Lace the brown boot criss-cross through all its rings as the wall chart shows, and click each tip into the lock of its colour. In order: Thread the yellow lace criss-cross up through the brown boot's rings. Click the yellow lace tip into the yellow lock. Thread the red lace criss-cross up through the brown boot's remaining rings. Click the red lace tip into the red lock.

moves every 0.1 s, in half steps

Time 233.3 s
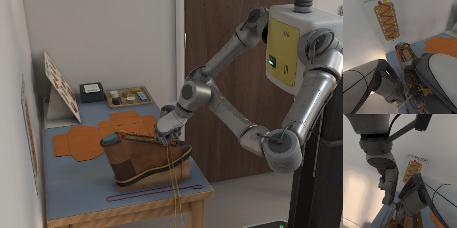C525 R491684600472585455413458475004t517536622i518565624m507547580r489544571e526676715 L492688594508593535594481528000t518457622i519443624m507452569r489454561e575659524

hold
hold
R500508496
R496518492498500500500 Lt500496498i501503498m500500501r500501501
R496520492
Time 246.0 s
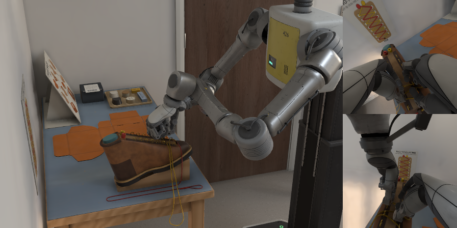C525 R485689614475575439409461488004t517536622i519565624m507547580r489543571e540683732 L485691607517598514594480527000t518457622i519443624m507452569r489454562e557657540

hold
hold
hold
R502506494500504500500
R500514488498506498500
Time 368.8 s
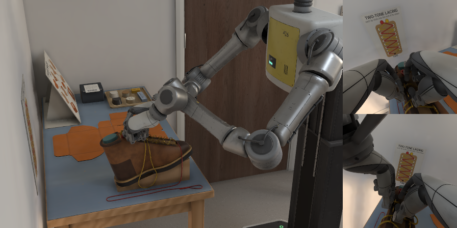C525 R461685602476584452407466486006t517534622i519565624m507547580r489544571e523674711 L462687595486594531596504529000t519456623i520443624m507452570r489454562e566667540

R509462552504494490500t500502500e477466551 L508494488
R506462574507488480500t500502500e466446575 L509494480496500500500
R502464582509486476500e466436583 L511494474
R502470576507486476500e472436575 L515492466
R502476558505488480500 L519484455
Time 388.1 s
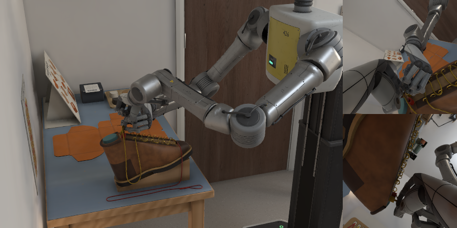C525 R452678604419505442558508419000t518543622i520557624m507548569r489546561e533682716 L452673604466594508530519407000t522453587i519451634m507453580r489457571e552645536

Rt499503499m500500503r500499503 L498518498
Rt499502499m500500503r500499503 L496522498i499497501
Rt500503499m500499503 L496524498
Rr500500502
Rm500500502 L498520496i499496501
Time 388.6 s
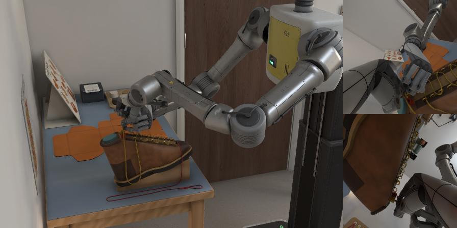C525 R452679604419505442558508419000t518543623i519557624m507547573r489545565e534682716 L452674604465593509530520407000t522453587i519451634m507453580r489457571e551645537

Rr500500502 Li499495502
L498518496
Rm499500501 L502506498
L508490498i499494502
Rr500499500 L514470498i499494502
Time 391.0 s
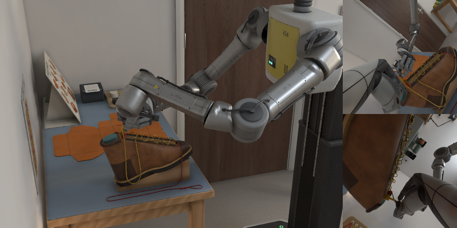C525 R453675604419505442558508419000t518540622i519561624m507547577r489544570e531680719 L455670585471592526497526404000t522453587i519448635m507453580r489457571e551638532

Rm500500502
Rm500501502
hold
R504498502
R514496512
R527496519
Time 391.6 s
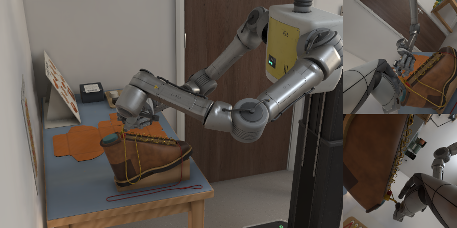C525 R453675605419505442558508419004t517536622i519565624m507547580r489544571e532680720 L455670585471592526497526404000t522453587i519448635m507453580r489457571e551638532

R533496523
R529496519
R516496512
hold
hold
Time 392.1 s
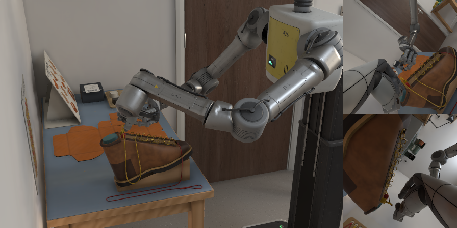C525 R459674609419505442558508419004t517536622i519565624m507547580r489544571e534680726 L455670585471592526497526404000t522453587i519448635m507453580r489457571e551638532

hold
hold
R504496500
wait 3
Lt500499502i499497501
Lt498501519i498482504
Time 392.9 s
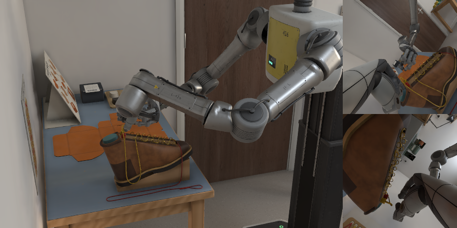C525 R459674609419505442558508419004t517536622i519565624m507547580r489544571e534680726 L455670585471592526497526404000t522453587i519448635m507453580r489457571e551638532

Lt493519541i497461504
Lt489543543i498450499
Lt489553525i500459496
Lt493537506
Lt497517498
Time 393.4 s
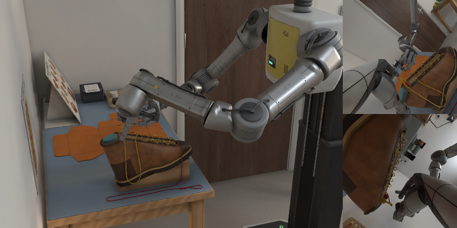C525 R459674609419505442558508419004t517536622i519565624m507547580r489544571e534680726 L455670585471592526497526404066t510504635i516392636m507453580r489457571e551638532

Lt499506498
Li500498499
Re488490502
R504496500e474472517
Re467462523
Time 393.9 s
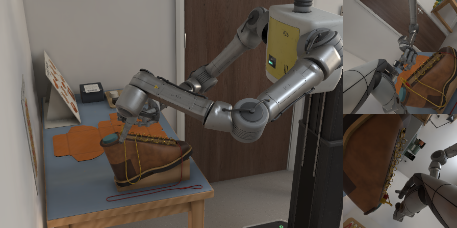C525 R459674608419505442558508419004t517536622i519565624m507547580r489544571e532677728 L455670585471592526497526404071t509510633i517392636m507453580r489457571e551638532

Re468464519
Re474470515
Re480476511
Re484480506 Lt500497501i499498499
R514498510 L508500500502496498500t501493501i499501500
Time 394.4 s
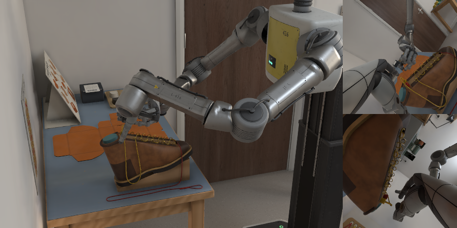C525 R459674609419506442559508419004t517536622i519565624m507547580r489544571e525669733 L455670585471592526497526404070t509509633i516393636m507453580r489457571e551638532

R529496521500502498500 L514504500504490498500t502490501i500504500
R533498523496506490500 L524508499506480498500t502489500i500506499
R525498519491512480500 L532512499506472498500t502489500
R516498516489516472500 L536516497508466496500t502490496i500502498
R514496514487518470500 L538518497510464496500t502490493i500504499
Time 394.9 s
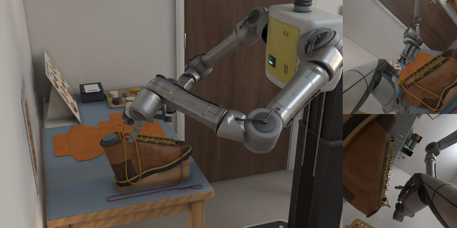C525 R465674613416512446554499416004t517536622i519565624m507547580r489544571e528668740 L460672585469592525514530406051t511494634i516402636m507453580r489457571e561645525

R514498516487518470500 L538518497512462496500t502490490i500507496e561532466
R514500518485518468500 L540518497512462496500t502490492i500510493e561532470
R514498518485520468500 L540518497512464496500t502490495i500510490
R514498518487520470500 L540520499510464496500t501492498i500509492
R514498518487520470500 L538518499510462496500i501509495
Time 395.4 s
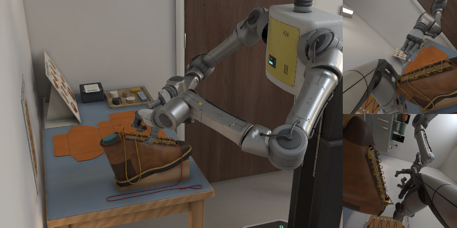C525 R468675618415532459533473409004t517536622i519565624m507547580r489544571e530669743 L471678583466591522549537421025t515476622i516417625m507453580r489457571e578654518

R512500518487520468500 L538518499510462496500i501509499
R512498516487518468500 L538518499510462496500i501510500
R512498516487518470500 L538518501510462496500t500498500i501511500
R514500516487520470500 L538520499510462494500t501496500i501505500
R514500516487520468500 L538520499510462494500t501494500i501505500
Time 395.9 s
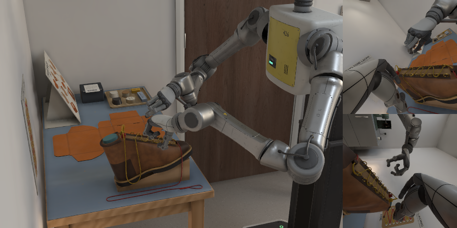C525 R471676623421552469507456410004t517536622i519565624m507547580r489544571e533670744 L480683583463591518574541446015t516473622i518431624m507453580r489457571e593671523

R514500516487518468500 L536518497510462496500
R514500516487520468500 L536520497510462496500t501496500i500503500
R516502514487520470500 L536520499508462494500t501496500
R516502514487520470500 L538520499508462494500t500499500i500502499
R514504514487518470500 L538520497508462494500t500496499i501506498m500500499r500500499
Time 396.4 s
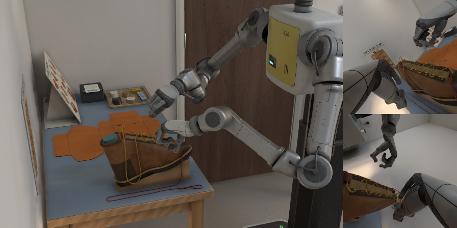C525 R475678627434570474477448418004t517536622i519565624m507547580r489544571e537674743 L490687582462591514589541479007t517466622i519434624m507453580r489457571e606687539

R514504512487518468500 L536520499508462494500t500499500i500501500m500499500r500500499
R516504512487520468500 L536522499508462494500t500498500i500502500m500500499
R516504512487520468500 L536522499508462494500i499498501m500500501r500500501
R516506512487518470500 L538520499510462492500r500500501
R518506512487518470500 L536520499510462492500
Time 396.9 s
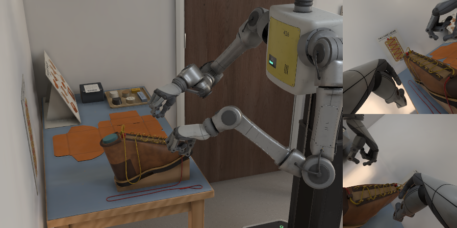C525 R480680630452583474449449431004t517536622i519565624m507547580r489544571e541679741 L499692581462592510592536514004t517464622i518435624m507453580r489457571e616698559

R518508512489520468500 L536520497508462492500
R518506510489520468500 L538522497508460492500e519514556
R518508508487518468500 L538522499508462494500e517506522
R518508510487518470500 L536522499508462494500e510500500
R518508510489520470500 L536520497510462492500e506500498
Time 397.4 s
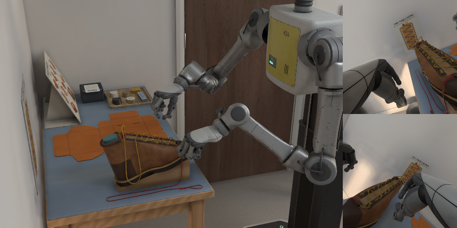C525 R485683633472591470425460447004t517536622i519565624m507547580r489544571e545683737 L509698580464593505583529548004t517464622i518435624m507453580r489457571e622701570

R518508510489520468500 L536520497510462492500e502500508
R518510510487518468500 L534522499510462492500e500502510
R518510512487518468500 L534522501510464492500e498502512
R516510510489518472500 L528526505510464492500e490502506
R516508508491516474500 L522534509510462492500e482500500
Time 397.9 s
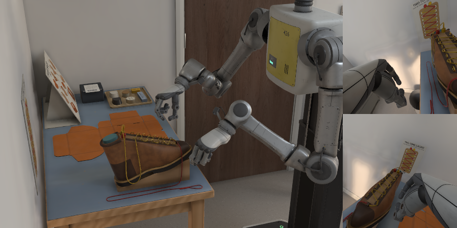C525 R490686635493592462409478465004t517536622i519565624m507547580r489544571e550687734 L517703579468595503563519575004t517464622i518435624m507453580r489457571e623702572

R512506506491512480500 L514540514508462492500e478502517
R508502504494508486500 L509546520508462492500e479506545
R506500504 L503552526510462492500
R504500502500502498500 L497556530510462494500
L493556532510466494500
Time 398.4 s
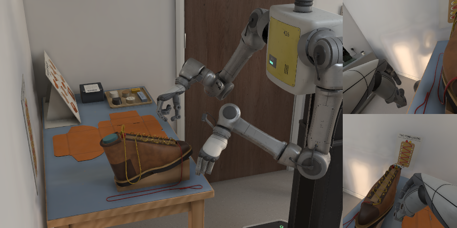C525 R492687636500591458405487472004t517536622i519565624m507547580r489544571e552689732 L519716585473596501533509594004t517464622i518435624m507453580r489457572e619703584

L493554530508470494500
L493548526506478496500
L495544524504488498500e487498522
L497536520e490498498
L496530516500498500500e487500480
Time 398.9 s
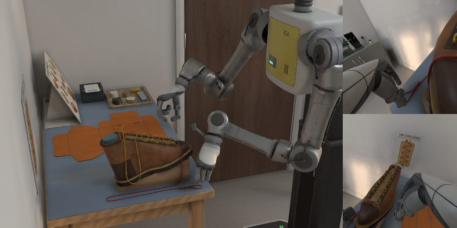C525 R492687636500591458405487472004t517536622i519565624m507547580r489544571e552689732 L517729592476597501517504598004t517464622i518435624m507453580r489457572e615702593

L498520508e489500478
R502498500 L502508502
hold
hold
L504512498502504500500
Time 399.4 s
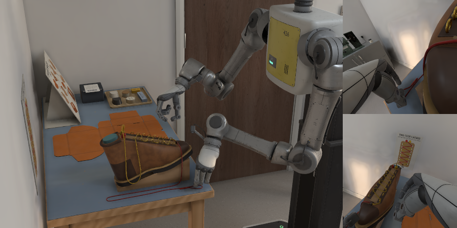C525 R492687636500591458405487472004t517536622i519565624m507547580r489544571e552689732 L517731593476597500517504599004t517464622i518435624m507453580r489457572e614702590

L504524498502508500500
L504524498
L502514498
L502508498
L500506498
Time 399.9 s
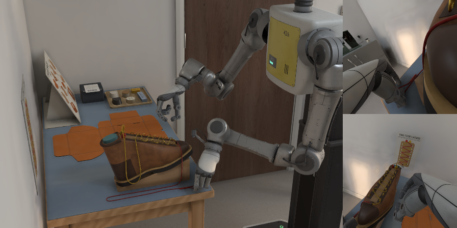C525 R492687636500591458405487472004t517536622i519565624m507547580r489544571e552689732 L517736593476597502520503598004t517464622i518435624m507453580r489457572e616703589

hold
Lt500500501
hold
Li500499500
Lt500499501i500502500
Lt501496501i501505500
hold
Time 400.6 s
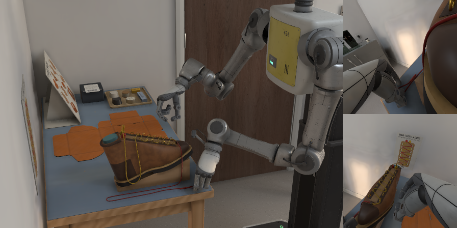C525 R492687636500591458405487472004t517536622i519565624m507547580r489544571e552689732 L517736593476597502520503598002t517463622i519437624m507453580r489457572e616703589

Lt501495500i501506500
L502504498t501495500i500505500
Lt501495500i500505500
Lt501495500i501505499
Lt501495500i501505498
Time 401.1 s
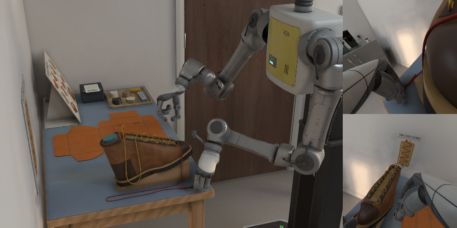C525 R492687636500591458405487472004t517536622i519565624m507547580r489544571e552689732 L517736593476597502520503598000t518457622i520444624m507453580r489457572e616703589

Lt501495500
Lt501495500
Lt500499499i500501499
Lt501496498i501505498m500500498r500500499
Lt501493497i501507496m500500496r500500497
Lt501493498
Lm500500497r500500497
Lm500500497r500500497
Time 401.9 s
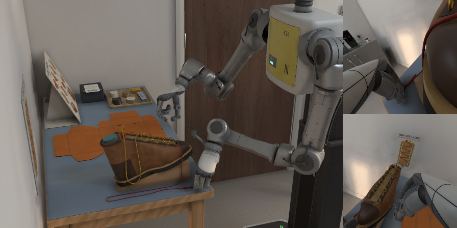C525 R492687636500591458405487472004t517536622i519565624m507547580r489544571e552689732 L517737593476597502520503598000t518457622i520445624m507453576r489457568e616703589

Lm500500497r500500497
Lm500500497r500500497
L508498496m500500497r500499497
L512494494m500500497r500499497
L518494494m500500497r500499497
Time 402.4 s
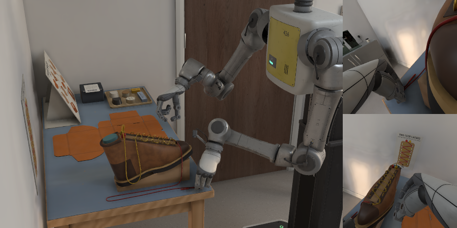C525 R492687636500591458405488472004t517536622i519565624m507547580r489544571e552689732 L518736592476597502520503598000t518456623i520445624m507453571r489456563e617703589

L524496495t501493497m500500497
L526498495t501493497m500499497r500499498
L524498495t501493497e518500488
L522502495r500498499
L516504498
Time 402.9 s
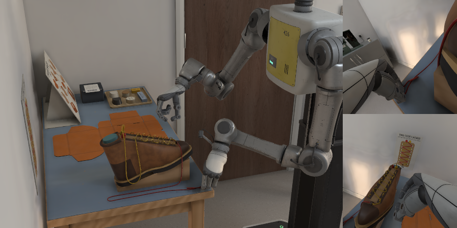C525 R492687636500591458405487472004t517536622i519565624m507547580r489544571e552689732 L524736591476597502520503598000t518456623i520445624m507452568r489454560e622703587

L510502500
L504500500
hold
hold
hold
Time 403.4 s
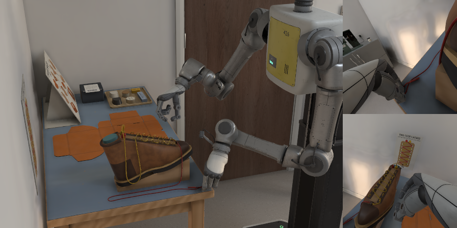C525 R492687636500591458405487472004t517536622i519565624m507547580r489544571e552689732 L524736591476597502520503598000t518456623i520445624m507452568r489453560e623703587

Lt501495498i501504497m500500502r500501501
Lt500501499i500497499m500503504r500502505
Lt499506500i499491500m500503508r500503510
Lt499508500i499490500m500501506
Li499493501m500500505r500501506
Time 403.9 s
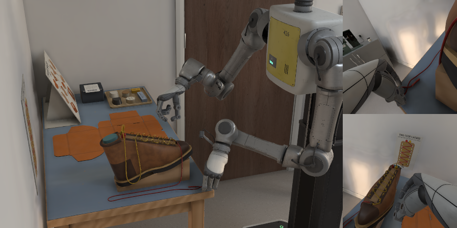C525 R492687636500591458405487472004t517536622i519565624m507547580r489544571e552689732 L524736591476597502520503598001t518462622i519436623m507454575r489456570e623703587

hold
Lm500500502
Lm500500502
hold
Lm499499502
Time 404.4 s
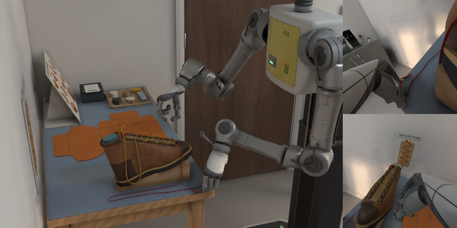C525 R492687636500591458405487472004t517536622i519565624m507547580r489544571e552689732 L524736591476597502520503598004t517464622i519435624m507454579r489457571e623703587

L502492500
L502480500
L502474500m500499501
L502474498
L502482498
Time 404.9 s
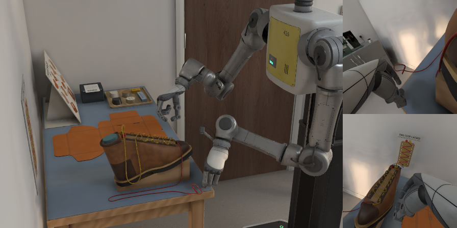C525 R492687636500591458405487472004t517536622i519565624m507547580r489544571e552689732 L524731591476597502520503598004t517464622i519434624m507453580r489457571e623703587

hold
hold
L502498500
hold
hold
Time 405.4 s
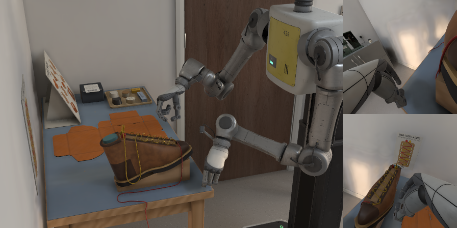C525 R492687636500591458405487472004t517536622i519565624m507547580r489544571e552689732 L524731591476597502520503598004t517464622i519434624m507453580r489457571e623703588

hold
hold
hold
hold
hold
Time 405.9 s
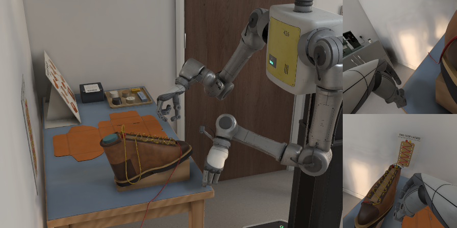C525 R492687636500591458405487472004t517536622i519565624m507547580r489544571e552689732 L524731591476597502520503598004t517464622i519434624m507453580r489457571e623703588

hold
hold
hold
hold
hold
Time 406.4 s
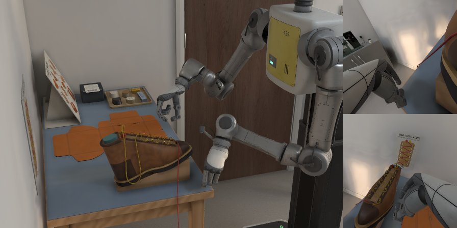C525 R492687636500591458405487472004t517536622i519565624m507547580r489544571e552689732 L524731591476597502520503598004t517464622i519434624m507453580r489457571e623703588

hold
hold
hold
hold
hold
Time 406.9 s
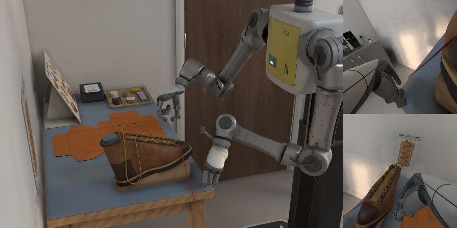C525 R492687636500591458405487472004t517536622i519565624m507547580r489544571e552689732 L524731591476597502520503598004t517464622i519434624m507453580r489457571e623703588

hold
hold
hold
hold
hold
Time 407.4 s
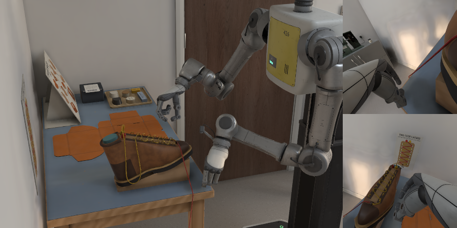C525 R492687636500591458405487472004t517536622i519565624m507547580r489544571e552689732 L524731591476597502520503598004t517464622i519434624m507453580r489457571e623703588

hold
hold
hold
hold
hold
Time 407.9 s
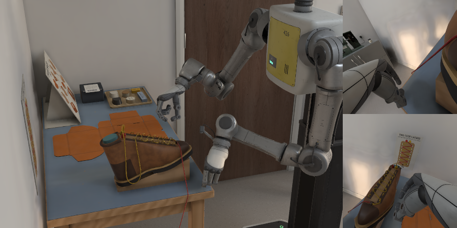C525 R492687636500591458405487472004t517536622i519565624m507547580r489544571e552689732 L524731591476597502520503598004t517464622i519434624m507453580r489457571e623703588

hold
hold
hold
hold
hold
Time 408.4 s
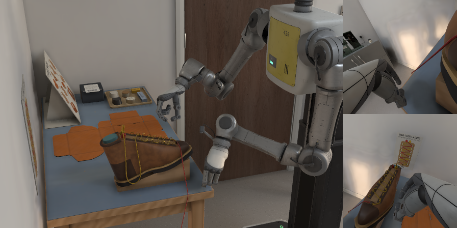C525 R492687636500591458405487472004t517536622i519565624m507547580r489544571e552689732 L524731591476597502520503598004t517464622i519434624m507453580r489457571e623703588

hold
hold
hold
hold
hold
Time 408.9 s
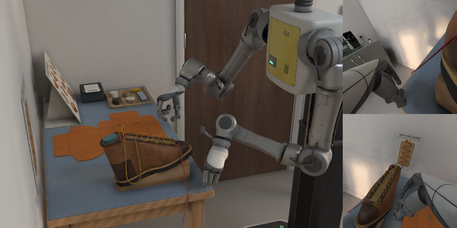C525 R492687636500591458405487472004t517536622i519565624m507547580r489544571e552689732 L524731591476597502520503598004t517464622i519434624m507453580r489457571e623703588

hold
hold
hold
hold
hold
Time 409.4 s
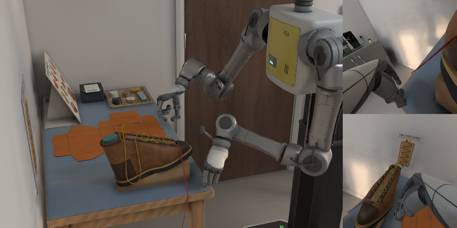C525 R492687636500591458405487472004t517536622i519565624m507547580r489544571e552689732 L524731591476597502520503598004t517464622i519434624m507453580r489457571e623703588

hold
hold
hold
hold
hold
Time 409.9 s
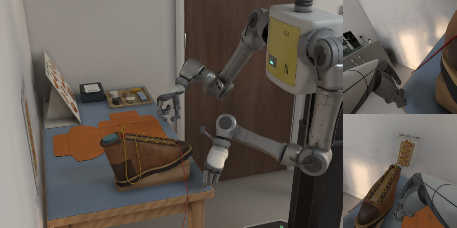C525 R492687636500591458405487472004t517536622i519565624m507547580r489544571e552689732 L524731591476597502520503598004t517464622i519434624m507453580r489457571e623703588

hold
hold
hold
hold
hold
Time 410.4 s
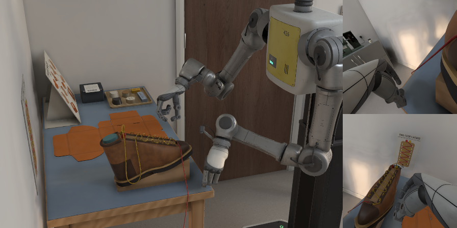C525 R492687636500591458405487472004t517536622i519565624m507547580r489544571e552689732 L524731591476597502520503598004t517464622i519434624m507453580r489457571e623703588

hold
hold
hold
hold
hold
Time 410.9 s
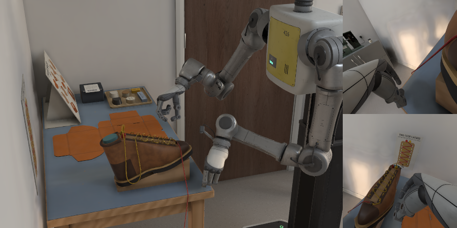C525 R492687636500591458405487472004t517536622i519565624m507547580r489544571e552689732 L524731591476597502520503598004t517464622i519434624m507453580r489457571e623703588

hold
hold
hold
hold
hold
